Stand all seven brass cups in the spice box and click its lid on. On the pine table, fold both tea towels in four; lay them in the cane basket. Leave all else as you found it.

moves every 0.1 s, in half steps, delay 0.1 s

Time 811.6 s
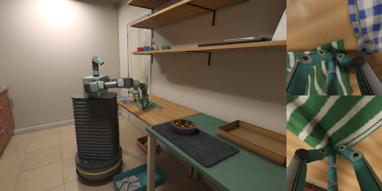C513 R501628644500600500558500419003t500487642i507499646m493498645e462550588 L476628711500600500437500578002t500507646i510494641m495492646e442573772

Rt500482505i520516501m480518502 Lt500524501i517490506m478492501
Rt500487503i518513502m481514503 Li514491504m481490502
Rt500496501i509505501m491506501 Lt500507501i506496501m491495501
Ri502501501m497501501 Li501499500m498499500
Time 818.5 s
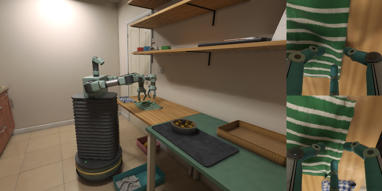C513 R493611668500600500400500499044t500470647i526515647m474515646e462545605 L528611696500600500556500583044t500530647i526485646m474485646e467554732

R498514520500510500500 L501514492500504500500
R498522526500512498500 L503520490500506500500
R496528530500516498500 L503526488500508500500
R496532528500516500500 L503530490500510498500
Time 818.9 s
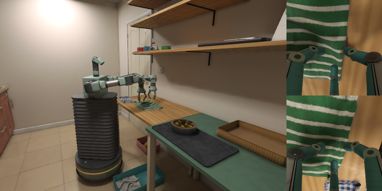C513 R493615672500600500400500505044t500470647i526515647m474515646e462548609 L529615694499600500559501581044t500530647i526485646m474485646e468556730

R498534524502518500500 L503532492500510498500
R498536520502516500500 L501534492500508498500
R497538516 L501538492
R497538512500506500500 L499538492502502500500
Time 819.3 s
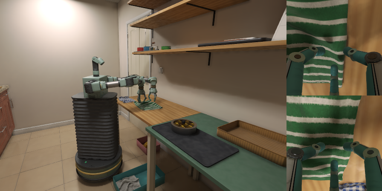C513 R493621676500600500401500515044t500470647i526515647m474515646e462553613 L530621693500600500563500578044t500530647i526485646m474485646e469560729

R497538508 L500536494
R496534504 L498534496
R496528502 L498528498
R496520500 L498520498
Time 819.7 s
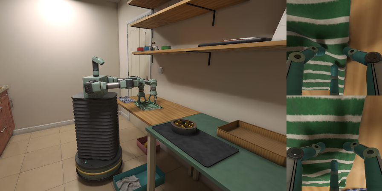C513 R493628678500600500401500516044t500470647i526515647m474515646e462558615 L531628693500600500563500578044t500530647i526485646m474485646e469564727

L498510498
R498502498
L496498498
R498498498
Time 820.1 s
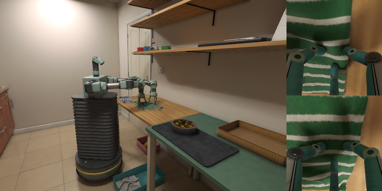C513 R493629678500600500401500516044t500470647i526515647m474515646e462559615 L531629693500600500563500578044t500530647i526485646m474485646e469565727

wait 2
R498500498 L496500498
R498502498 L496502498
R498506498 L496506498
R496506498 L498506498
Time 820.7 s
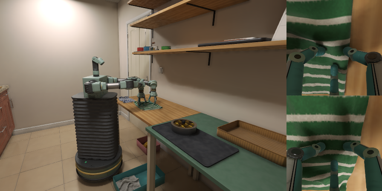C513 R493630678500600500401500516044t500470647i526515647m474515646e462559615 L531630693500600500563500578044t500530647i526485646m474485646e469565727

R496506498 L498506500
R496506498 L498506498
R498506498 L496508498
Ri500501500 Lm500500501
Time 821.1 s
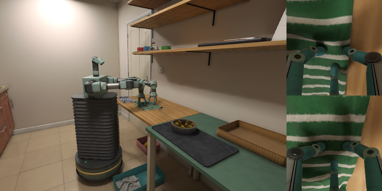C513 R492631678500600500401500516044t500470647i526514646m474515646e462560616 L531631693500600500563500578044t500530647i526485646m474485646e469566727

hold
L498506500m500499501
R498504498
Ri500501501m500500501
Lt500499500i500500501
hold
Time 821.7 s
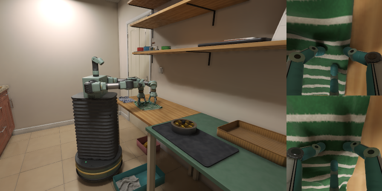C513 R493631678500600500401500516044t500470647i526514646m474515647e462560616 L531631693500600500563500578043t500530647i526485646m474485646e469566727

Rt500505500i496499500m504498500 Lt500494500i496502501m504502501
Ri496498500 Li496502500m504502500
Rt500505500i496498500m505497500 Lt500495500i495502500m505503500
Rt500505500i496498500m504498500 L496506500t500494500i495503500m505503500
Rt500505500i496498500m504497500
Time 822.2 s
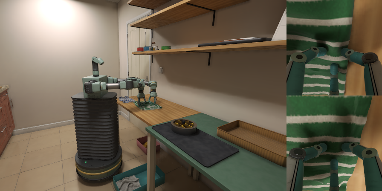C513 R493631678500600500401500516035t500474647i522513646m478512647e462560616 L531631692500600500563500578033t500523647i523487647m479487647e469566727

R498504496500500500500t500506500m504497500 Lt500495500i496503500m504503500
Rt500503500i496498501m504498500 L498506500t500495500i495503500m505503500
Rt500500499m505498500 Lt500495500
Rt500500499i496498500m505498500 Lt500494500i499501500m505503500
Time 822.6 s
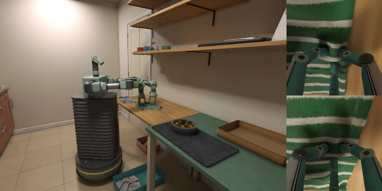C513 R493631678501600500401501516027t500477647i518511647m482510647e462560616 L531631692500600500563500578024t500517647i520488647m483490647e469566727

Ri495497500m505498500 L498504500t500494500m505503500
Rm505498500 Lt500494500m505503500
Ri496498500m505498500 L498506500t500494500m505503500
Ri496498500m505498500 Lt500494499m505504499
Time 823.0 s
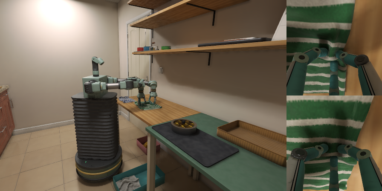C513 R493631678500600500401500516021t500477647i514508646m486507647e462560616 L531631692500600500563500578017t500511647i521488647m487492647e469566727

Ri496498500m505498500 Lt500494499m506504499
Ri496498500m506498500 Lt500494499
Ri496498500m506498500 Lt500494500m503502500
Ri495498500m501500499 Lt500497499i497502499m503503499
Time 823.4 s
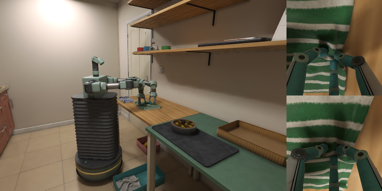C513 R493631678500600501401500515016t500476647i511506647m490505647e462560615 L531630692500600500563500578013t500507648i521488647m490492648e469566727

Ri495498500 L496506500t500488493i484509493m515510491
Ri495498500 Lt500480486i474515485m525517481
Rt500505499i494497497m507497497 L496504500t500475483i471517480m530520475
Rt500514494i485492489m519491489 Li477513484m529520476
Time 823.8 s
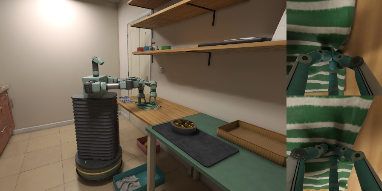C513 R493631678500600500401500516013t500476647i506503646m489504646e462560615 L531631692500600500563500578003t500504646i512493643m491491646e469566727

Rt500522489i477487480m528486480 L498504502t500478485
Rt500523488i474486478m529486478 Li479512485
R496502496t500516492i474489480
R496504496i475490480 L498506502
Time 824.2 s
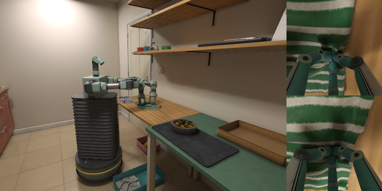C513 R493631678500600500401500516004t500485643i506499644m491499645e462560615 L531631692500600500563500578003t500504646i511493643m492491646e469566727

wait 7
R496506498
hold
R496504496
hold
hold
hold
hold
L498504500
hold
L498506502
hold
hold
R496498498 L498498502
R496490498 L496492502
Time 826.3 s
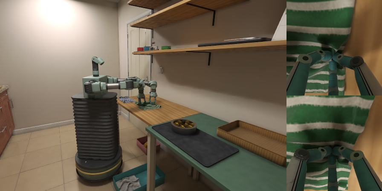C513 R493631678500600500401500516004t500485643i506499644m491499645e462560615 L531631692500600500563500578003t500504646i511493643m492491646e469566727

R498478498 L496480500
R498466498t500515492 L494468500
R496456498 L494456498
R496452498 L492452499
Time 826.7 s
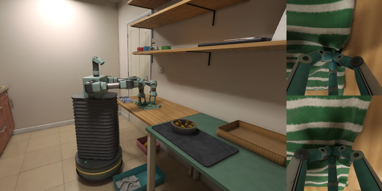C513 R493628678500600500401500516004t500485643i506499644m491499645e462558616 L530628693500600500563500578003t500504646i511493643m492491646e469564728

R496450498 L492450497
R496452496 L494452498
R496452496 L494450498
R494452496 L494452498
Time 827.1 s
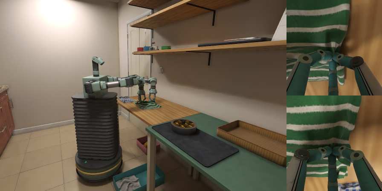C513 R493619678500600500401500516004t500485643i506499644m491499645e461552615 L530619693500600500563500578003t500504646i511494643m492491646e469558729

R492456499 L492454499
R492460499 L492460499
R492468499 L494468498
R494476498 L496476498
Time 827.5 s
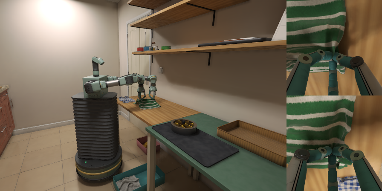C513 R492612678500600500401500516004t500485643i506499644m491499645e460547615 L529612692500600500563500578003t500504646i511494643m492491646e468554729

R496486498
hold
hold
hold
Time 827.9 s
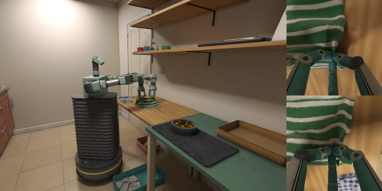C513 R492611678500600500401500516004t500485643i506499644m491499645e460546615 L529611692500600500563500578003t500504646i511494643m492491646e468553729

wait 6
R496490496 L496490498
R496482496 L496480498
R496470496 L494468496
R496460498 L494460496
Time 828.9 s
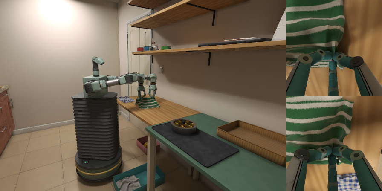C513 R492608678500600500401500516004t500485643i506499644m491499645e460545615 L529608692500600500563500578003t500504646i511494643m492491646e468551729

R496450498 L494450494500502500500
R496442498 L496442496
R496438496498502500500 L494438496
R496438496 L496438496
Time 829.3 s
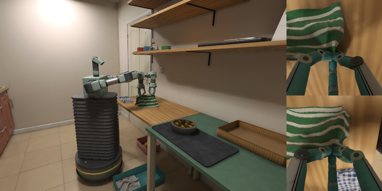C513 R492600678500600500401500516004t500485643i506499644m491499645e458539616 L528600692500600500564500577003t500504646i511494643m492491646e467546728

R498438496500496500500 L494438496500496500500
R499438492500492498500 L496438498500492498500
R503436484500486496500 L496436500500486496500
R506438475500482496500 L496438500500480494500m528520477
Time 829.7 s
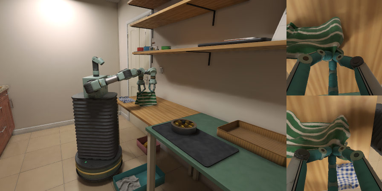C513 R492589677501600499401501512004t500485643i506499644m491499645e456532616 L528589692501600500560500580003t500504646i511494643m492491646e466540726

R512450471500478494500 L496448502500478494500
R514466469500476494500 L496464500498476494500
R516480469498474494500 L498480500498474496500
R518488467498472496500 L498490498498472496500
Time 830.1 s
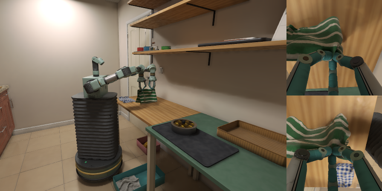C513 R495582672504600499400504498003t500486643i506499644m491499645e455527613 L528582692504600499548499587003t500504646i511494643m492491646e465536727

R520492468498472496500 L498492498498472496500
R522494466498472496500 L498494496498472494500
R524494466498474494500 L500494496498474494500
R526494466498474494500 L500494496498474494500
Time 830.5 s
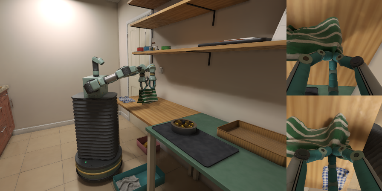C513 R499582667506600499402506481003t500486643i506499644m491499645e455527609 L529582692507600499533499594002t500504646i510494643m492491646e465536728

R528494468498472494500 L500494494498474496500
R528496468498472494500 L500494494498472496500
R528496466498472494500t500515492i474489480 L500496494498472496500
R528496466498472494500 L500496494498472494500
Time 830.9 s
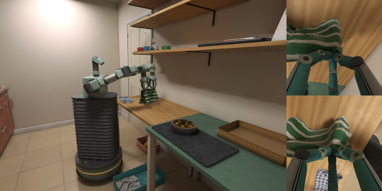C513 R505581662510599498407509465003t500486643i506499644m491499645e455526606 L529581691510600499517500599002t500504646i510494643m492491646e465537729

R528496468498474494500 L500496494498472494500
R528496470496474494500 L497496492496472494500
R528498472496474494500 L499498492496472494500
R528498472496472494500 L499498492496474494500
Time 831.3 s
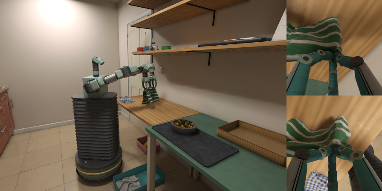C513 R510581657513599498414511450003t500486643i506499644m491499645e456527604 L530581690513599498500502600002t500504646i510494643m492491646e465538730

R530498472496472494500 L499498490496474494500
R530498472494472494500 L497496488495474492500
R532498472494474494500 L497498488495474492500
R532498474493474492500 L497498486494474494500
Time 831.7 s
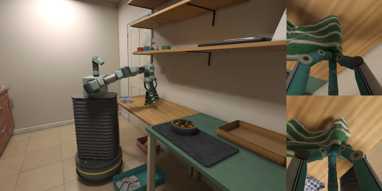C513 R516581652517599497424511436003t500486643i506499644m492499645e456527604 L530581689518598498485505599002t500504646i510494643m492491646e465539731

R532498474495474492500 L499498484494472494500
R532498474495474492500 L499498484494472494500
R532498476496476494500 L499498484496476494500
R528500478496478494500 L497498484496478494500
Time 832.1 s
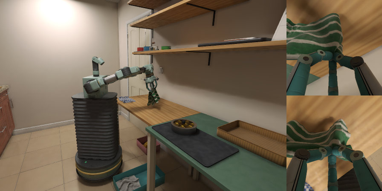C513 R523581648521598497435512425003t500486643i506499644m492499645e457529603 L531581686521598497469509595002t500504646i510493643m492491646e465541731

R523500482496482496500 L497498488498482496500
R517500485498484496500 L497500490498484496500
R513498489498488496500 L497498490498488496500
R509498489498490498500 L497498492498492498500
